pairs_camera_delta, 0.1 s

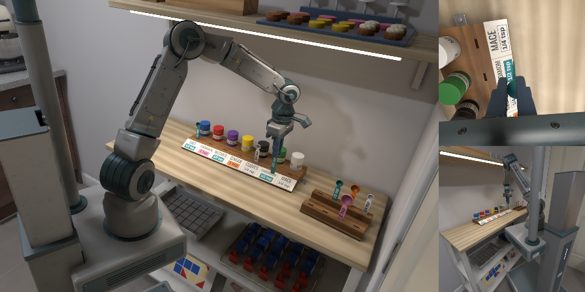R 199 22 1098, -4 86 50, -60 38 -71, 10. Base. Camera 1544, 6 -86 -50

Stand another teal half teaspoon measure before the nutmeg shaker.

position x=-37 y=-24 z=+36 rotation rx=+0.0 ry=-0.4 rz=-0.2 grip=-10 | base forward=+0 left=+0 turn_left=+0.0
